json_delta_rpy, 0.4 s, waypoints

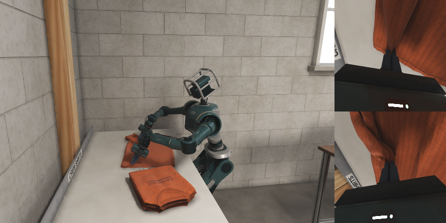R 516 -160 840, 53 4 -84, -83 -14 -53, 3. L 570 251 831, 50 -3 -86, -86 6 -51, 3. Base. Camera 555 1727 1527, -14 -96 -23, -99 14 0

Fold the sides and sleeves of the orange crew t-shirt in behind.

{"right": {"position": {"x": 0.0, "y": -0.3, "z": 0.3}, "rotation": {"roll": 0.2, "pitch": 0.3, "yaw": 0.1}, "grip": 0.29}, "left": {"position": {"x": 0.2, "y": -0.2, "z": 0.2}, "rotation": {"roll": -0.4, "pitch": 0.2, "yaw": 0.0}, "grip": 0.23}, "base": {"forward": 0.1, "left": 0.0, "turn_left": 0.0}}
